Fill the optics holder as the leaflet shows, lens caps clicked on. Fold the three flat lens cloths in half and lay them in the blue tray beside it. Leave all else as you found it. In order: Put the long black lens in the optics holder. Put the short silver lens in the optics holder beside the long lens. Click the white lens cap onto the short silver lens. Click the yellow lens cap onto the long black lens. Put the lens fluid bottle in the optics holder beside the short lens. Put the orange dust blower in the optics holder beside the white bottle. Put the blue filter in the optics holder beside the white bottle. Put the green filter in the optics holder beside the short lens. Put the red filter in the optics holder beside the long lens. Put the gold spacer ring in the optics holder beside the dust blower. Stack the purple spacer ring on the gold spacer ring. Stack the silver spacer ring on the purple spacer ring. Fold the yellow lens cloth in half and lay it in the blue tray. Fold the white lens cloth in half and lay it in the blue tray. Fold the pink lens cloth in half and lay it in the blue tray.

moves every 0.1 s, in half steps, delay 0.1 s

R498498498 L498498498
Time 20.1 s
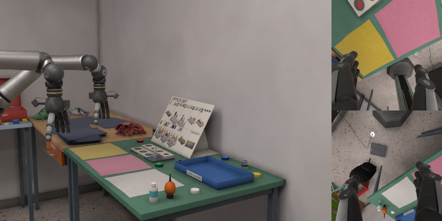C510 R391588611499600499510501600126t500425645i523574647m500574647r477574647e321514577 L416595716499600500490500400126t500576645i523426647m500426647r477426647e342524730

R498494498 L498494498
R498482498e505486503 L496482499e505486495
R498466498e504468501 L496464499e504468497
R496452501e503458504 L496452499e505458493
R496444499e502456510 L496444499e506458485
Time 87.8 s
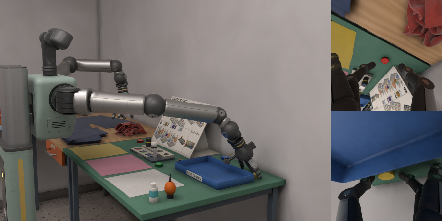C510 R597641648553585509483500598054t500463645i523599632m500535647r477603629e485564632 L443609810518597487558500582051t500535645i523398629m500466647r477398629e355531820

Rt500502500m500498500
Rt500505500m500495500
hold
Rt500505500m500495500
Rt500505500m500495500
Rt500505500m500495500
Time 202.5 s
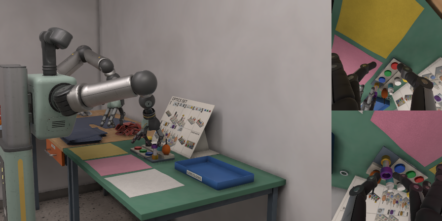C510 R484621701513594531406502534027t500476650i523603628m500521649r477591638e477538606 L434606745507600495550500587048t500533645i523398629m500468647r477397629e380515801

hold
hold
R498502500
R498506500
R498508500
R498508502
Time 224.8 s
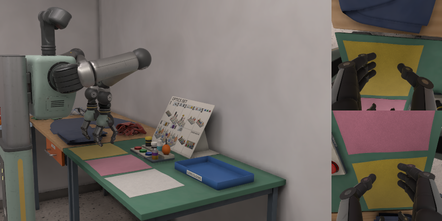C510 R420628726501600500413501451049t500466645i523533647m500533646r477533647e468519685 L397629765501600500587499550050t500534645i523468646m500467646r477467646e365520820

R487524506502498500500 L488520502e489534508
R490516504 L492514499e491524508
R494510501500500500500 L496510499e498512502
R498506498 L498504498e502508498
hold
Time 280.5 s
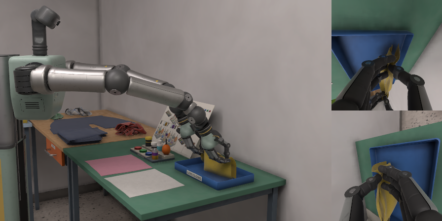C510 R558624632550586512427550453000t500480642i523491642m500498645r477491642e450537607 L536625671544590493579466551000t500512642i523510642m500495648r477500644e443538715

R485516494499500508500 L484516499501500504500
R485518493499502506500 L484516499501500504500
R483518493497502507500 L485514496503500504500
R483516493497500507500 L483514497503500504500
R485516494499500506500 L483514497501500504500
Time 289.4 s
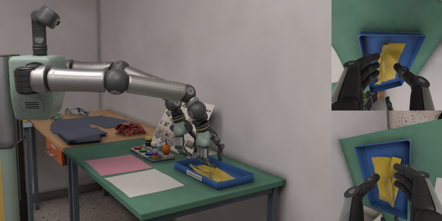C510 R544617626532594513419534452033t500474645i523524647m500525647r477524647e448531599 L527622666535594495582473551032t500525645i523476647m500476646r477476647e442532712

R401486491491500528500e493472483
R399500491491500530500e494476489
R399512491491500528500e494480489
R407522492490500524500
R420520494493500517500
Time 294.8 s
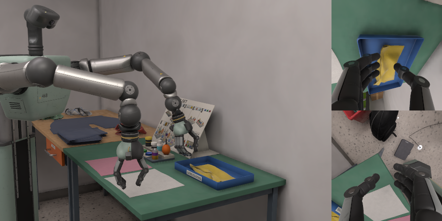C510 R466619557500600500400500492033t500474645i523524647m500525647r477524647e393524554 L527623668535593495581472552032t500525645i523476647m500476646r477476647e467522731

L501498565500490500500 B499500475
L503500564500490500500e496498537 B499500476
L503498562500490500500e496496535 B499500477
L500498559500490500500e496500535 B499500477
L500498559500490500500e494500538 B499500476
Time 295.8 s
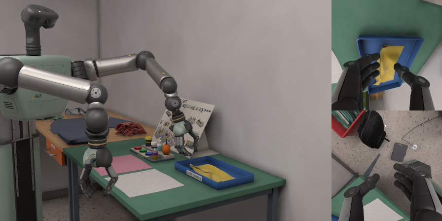C510 R442619538500600500400500510033t500474645i523524647m500525647r477524647e370524547 L527623669535594495581473552032t500525645i523476647m500476646r477476647e472522734

L500496549500492500500 B499500481
L500500547502492500500 B499500482
L500500547502494500500 B500500483
L501498542500494500500 B500500483
L501498542500494500500 B500500483
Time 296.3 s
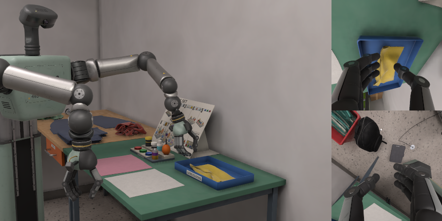C510 R431619531500600500401500517033t500474645i523524647m500525647r477524647e360524546 L527623669535593495581472552032t500525645i523476647m500476646r477476647e474523735

L501498538500494500500e495498519 B499500485
L500498536500494500500 B499500486
L500496533500494500500 B499500487
L499498531500494500500 B500500489
L499498529 B500500489
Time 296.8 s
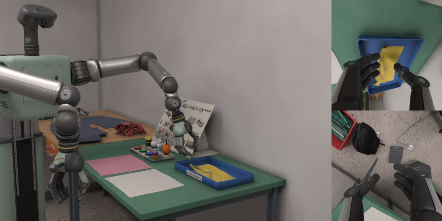C510 R423619527500600500403500522033t500474645i523524647m500525647r477524647e353524545 L527622669535593495581472552032t500525645i523476647m500476646r477476647e475523735

L498500527500496500500 B500500490
L498498523500496500500 B500500491
L497498521 B500500493
L499496516500498500500 B499500494
L500498514 B499500495
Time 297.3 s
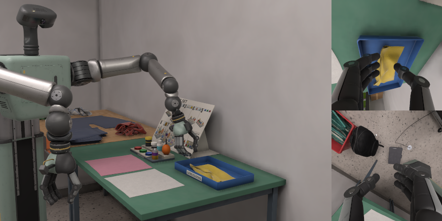C510 R418619524500600500403500525033t500474645i523524647m500525647r477524647e349524545 L527623669535594495581473552032t500525645i523476647m500476646r477476647e475524736

L498496511500498500500 B500500496
B500500497
L498498502
hold
hold
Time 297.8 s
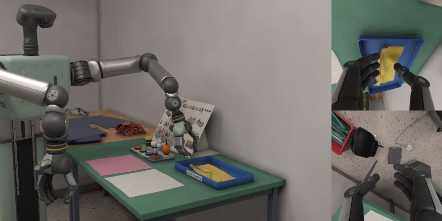C510 R416619523500600500404500526033t500474645i523524647m500525647r477524647e348524545 L527623669535594495581473552032t500525645i523476647m500476646r477476647e475524736

hold
hold
L509498492501500504500e507506481
L520498484502500510500e511512468
L527500481503502516500e514516453
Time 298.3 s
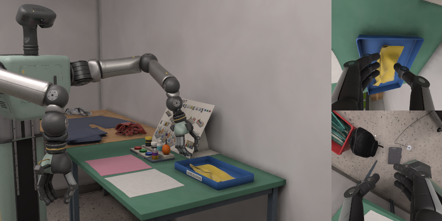C510 R416619523500600500404500526033t500474645i523524647m500525647r477524647e348524545 L529623668531595495582475552032t500526645i523476647m500476646r477476647e476525733

L533502478501502518500e515514443
L534504476501502518500e514508429
L538504471501500518500e513512412
L538506471501500518500e510512403
L536512474501502518500
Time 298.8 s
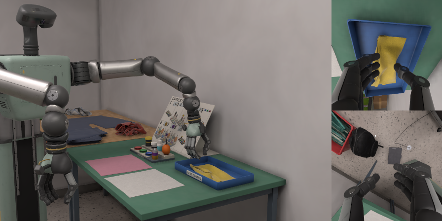C510 R416619523500600500404500526033t500474645i523524647m500525647r477524647e348524545 L539625661514599496586490550032t500526645i523476647m500476646r477476647e480528715

L536514474501502518500
L530518476501500516500
L527520479500498512500e470562361
L521518480499498506500e470564387
L511504482498502502500e477546435
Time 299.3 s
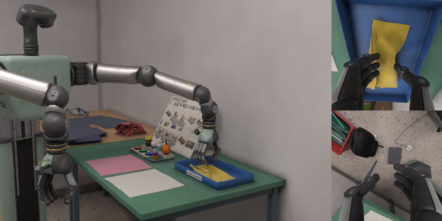C510 R416619523500600500404500526033t500474645i523524647m500525647r477524647e348524545 L547631655499600497586502550032t500526645i523476647m500476646r477476647e476540682

Le490522475
hold
hold
hold
hold
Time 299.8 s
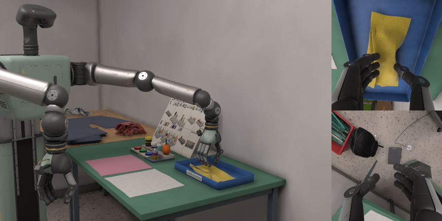C510 R416619523500600500404500526033t500474645i523524647m500525647r477524647e348524545 L548631654499600496587503549032t500526645i523476647m500476646r477476647e475542680

hold
L491496506
hold
hold
hold
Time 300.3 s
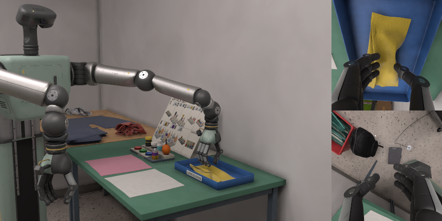C510 R416619523500600500404500526033t500474645i523524647m500525647r477524647e348524545 L548631654499600496587503549032t500526645i523476647m500476646r477476647e475542681

L492498501
hold
L495500509
L498504514498498500500
L498508514496498501500
L498510511496500501500
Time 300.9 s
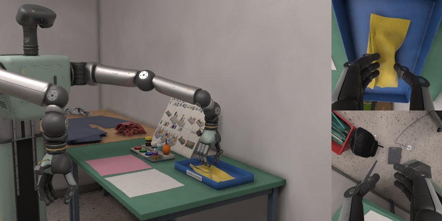C510 R416619523500600500404500526033t500474645i523524647m500525647r477524647e348524545 L548632656499600495586504550032t500526645i523476647m500476646r477476647e475542682

L497512507496500501500
L497512505
L497512505
L494510503
L492506501
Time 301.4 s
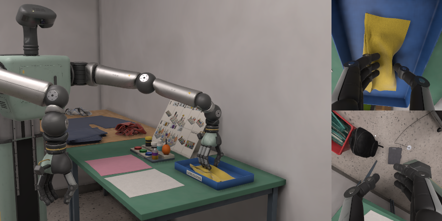C510 R416619523500600500404500526033t500474645i523524647m500525647r477524647e348524545 L549636657498600493586505550032t500526645i523476647m500476646r477476647e475546682

hold
hold
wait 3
L494494501
hold
hold
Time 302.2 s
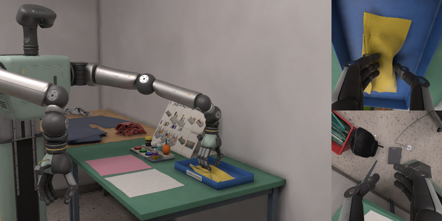C510 R416619523500600500404500526033t500474645i523524647m500525647r477524647e348524545 L549637656498600493586505550032t500526645i523476647m500476646r477476647e475546682

hold
L494502503
L494508503
L494510503
L496508503
hold
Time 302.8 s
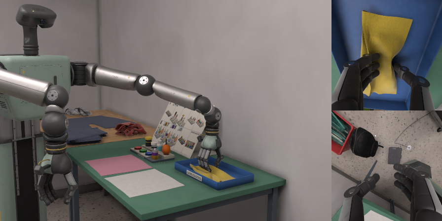C510 R416619523500600500404500526033t500474645i523524647m500525647r477524647e348524545 L549639657498600493586505550032t500526645i523476647m500476646r477476647e475548682

hold
hold
L490496502i500501500r500502500
Lt500496500i500505500m500504500r500505500
L490498502r500505500
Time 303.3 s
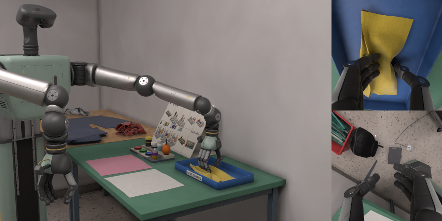C510 R416619523500600500404500526033t500474645i523524647m500525647r477524647e348524545 L549639656498600493586505550031t500525645i523477647m500477646r477478647e475548682

L490498500t500496500i500505500m500504500r500506500
L490496500t500496500i500505500m500504500r500506500
L490496500t500496500i500505500m500504500r500506500
L490498502t500496500i500505500m500504500r500506500
L490498500t500496500i500505500m500504500r500506500
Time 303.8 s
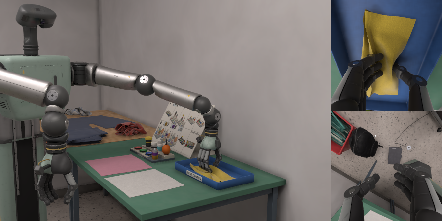C510 R416619523500600500404500526033t500474645i523524647m500525647r477524647e348524545 L548639656498600493586505550018t500519645i523485647m500483646r477487647e475547682

L490498500t500496500i500505500m500504500r500506500
L490496500t500496501i500505500m500504501r500506500
L490496502t500496501i500505500m500504501r500506500
Lt500495500i500506500m500505500r500506500
Lt500494500i500506500m500506500r500506500
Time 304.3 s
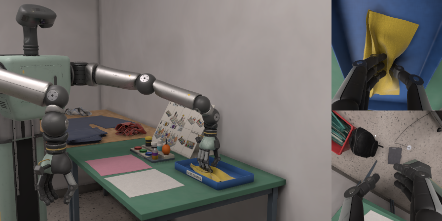C510 R416619523500600500404500526033t500474645i523524647m500525647r477524647e348524545 L547639655498600493586505550007t500514645i523492647m500489647r477495647e475546683

Lt500494500i500506500m500506500
Lt500494500i500506500m500506500
Lt500494499m500507499r500502499
Lt500497498i500502499m500504498
Lt500488495i500506497m500509496r500505498
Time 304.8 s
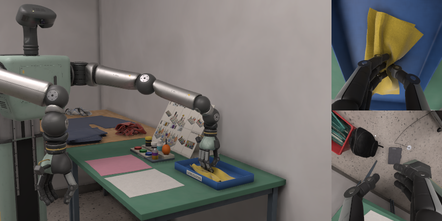C510 R416619523500600500404500526033t500474645i523524647m500525647r477524647e348524545 L547639655498600493586505550001t500511646i523498648m500492648r477500647e475546683

Lt500481490i500510495m500513494r500508496
Lt500476487i500512494m500516493r500511494
hold
Li500504498r500505498
hold
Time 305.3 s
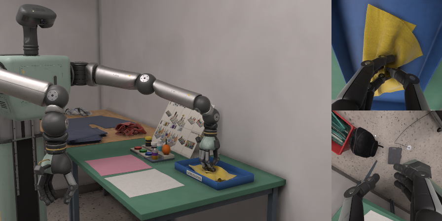C510 R416619523500600500404500526033t500474645i523524647m500525647r477524647e348524545 L547639655498600493586505550000t500506644i523509642m500489649r477510641e475546683

hold
hold
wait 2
L492490501t500483490
L490482500
L489476498
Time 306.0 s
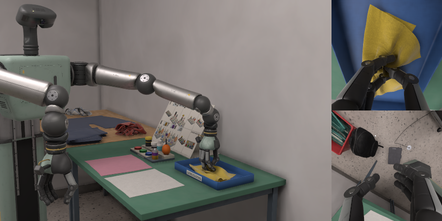C510 R416619523500600500404500526033t500474645i523524647m500525647r477524647e348524545 L547638655498600493586505550000t500504643i523509642m500487649r477511642e476544684

L487474498
L485472496
L487468496
L485468496
L483468495
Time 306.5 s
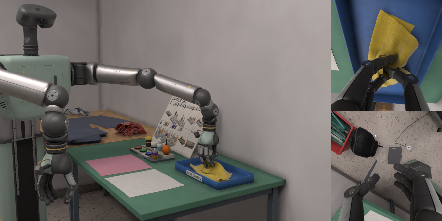C510 R416619523500600500404500526033t500474645i523524647m500525647r477524647e348524545 L545631654498600493587505550000t500503643i523509642m500487650r477511642e477537687

L483472495502500500500
L483474495
L485478496502500500500
L487482498
L492490499502500500500
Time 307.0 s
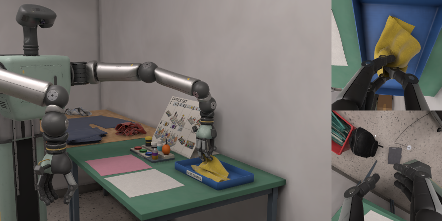C510 R416619523500600500404500526033t500474645i523524647m500525647r477524647e348524545 L542625652499600495587504550000t500503643i523509642m500487650r477511642e478532690

L494494501
hold
hold
hold
hold
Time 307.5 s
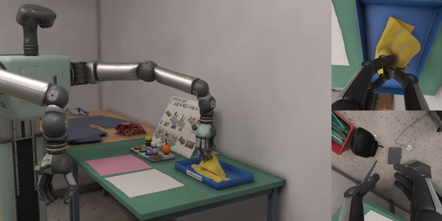C510 R416619523500600500404500526033t500474645i523524647m500525647r477524647e348524545 L542624652499600495587504550000t500503643i523509642m500487650r477511642e478532690

L496500503
hold
hold
hold
Lt500496496i500495501m500508497r500495501
hold
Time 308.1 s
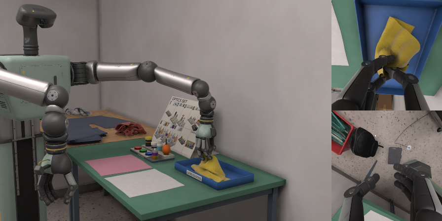C510 R416619523500600500404500526033t500474645i523524647m500525647r477524647e348524545 L542624652499600495587504550000t500503643i523509642m500487650r477511642e478532689

Li500495500r500495500
Li500494501r500495500
Li500493502m500508497r500494501
Li500492502r500493502
Li500492502r500492502
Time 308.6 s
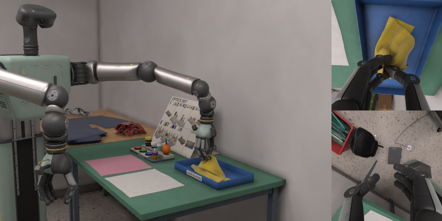C510 R416619523500600500404500526033t500474645i523524647m500525647r477524647e348524545 L542624652499600495587504550000t500504642i523501643m500488649r477503642e478532689

Li500492502r500492502
Li500491502r500492502
Li500491502r500491502
Lr500491502
Li500496501
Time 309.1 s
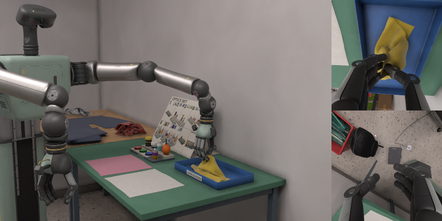C510 R416619523500600500404500526033t500474645i523524647m500525647r477524647e348524545 L542624652499600495587504550000t500504642i523488646m500487649r477491645e478532689

hold
hold
hold
hold
hold
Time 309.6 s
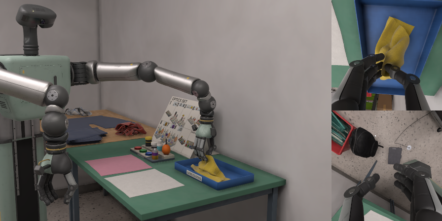C510 R416619523500600500404500526033t500474645i523524647m500525647r477524647e348524545 L542624652499600495587504550000t500504642i523486647m500488649r477486646e478532689

hold
L494484501
L494470501
L494462501
L492458501502500498500
L492452501
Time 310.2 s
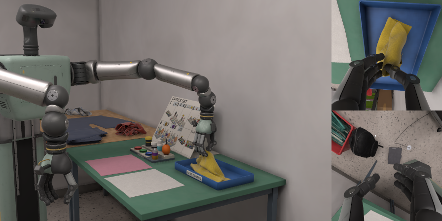C510 R416619523500600500404500526033t500474645i523524647m500525647r477524647e348524545 L542617652499600496587503550000t500504642i523486647m500488649r477486646e478528691

L494450501502500498500
L494444499502500498500
L491440497502500498500
L492438499501500496500
L492436499501500496500
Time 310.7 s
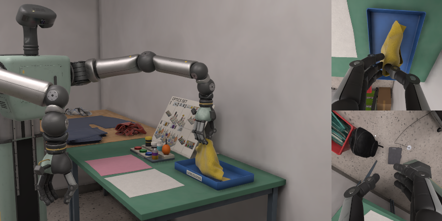C510 R416619523500600500404500526033t500474645i523524647m500525647r477524647e348524545 L542602651502600497587500550000t500504642i523486647m500488649r477486646e477519692

L490436502501500496500
L487434498501500494500
L487434498501500494500
L488434500501500494500
L488438500501500492500e489464506
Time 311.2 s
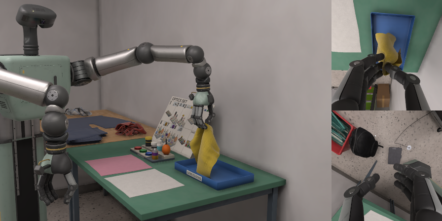C510 R416619523500600500404500526033t500474645i523524647m500525647r477524647e348524545 L541585650508600498587494550000t500504642i523486647m500488649r477486646e475509696

L487442498e483456505
L486444498499498494500m500508496e484462501
L486448498501498494500
L486454498501500494500m500509496
L485456496501500494500e488474500
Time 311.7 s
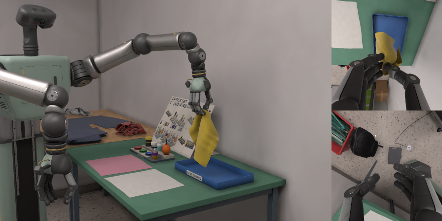C510 R416619523500600500404500526033t500474645i523524647m500525647r477524647e348524545 L538571649514599498586489550000t500504642i523486647m500487649r477486646e471499699

L486462498m500510496e484472499
L488468500499500496500
L492480499
hold
hold
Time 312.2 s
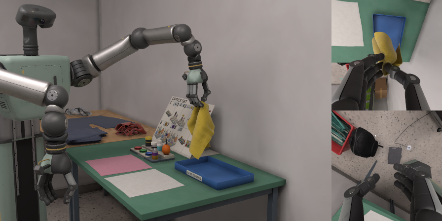C510 R416619523500600500404500526033t500474645i523524647m500525647r477524647e348524545 L536564649517599498585486550000t500504642i523486647m500487648r477486646e469494701

hold
L496498503
hold
hold
hold
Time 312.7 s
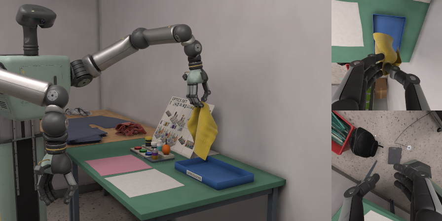C510 R416619523500600500404500526033t500474645i523524647m500525647r477524647e348524545 L536564649517599498585486550000t500504642i523486647m500487648r477486646e469494701

L498498500
hold
hold
hold
L496498503
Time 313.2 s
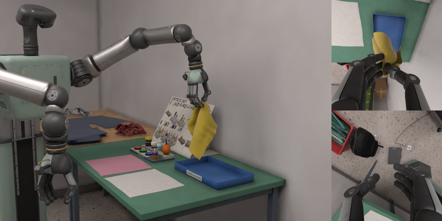C510 R416619523500600500404500526033t500474645i523524647m500525647r477524647e348524545 L537564649517599498585487550000t500504642i523486647m500487648r477486646e469494701

hold
hold
hold
hold
hold
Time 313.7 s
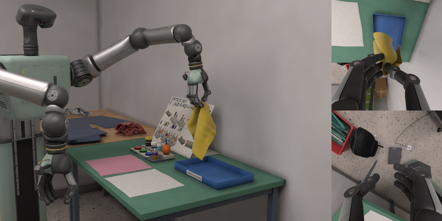C510 R416619523500600500404500526033t500474645i523524647m500525647r477524647e348524545 L537564649517599498585486550000t500504642i523486647m500487648r477486646e469494701

hold
hold
hold
hold
hold
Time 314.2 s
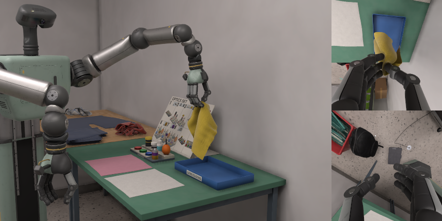C510 R416619523500600500404500526033t500474645i523524647m500525647r477524647e348524545 L537564649517599498585487550000t500504642i523486647m500487648r477486646e469494701

hold
hold
hold
hold
hold
